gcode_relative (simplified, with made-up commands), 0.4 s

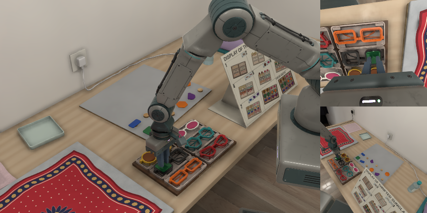R 526 142 833, -1 0 -100, 47 88 0, 13. Base. Camera 284 1004 1719, 22 -78 -59, -97 -26 -2

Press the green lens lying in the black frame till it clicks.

G91 G1 X-0.3 Y-0.5 Z-14.2
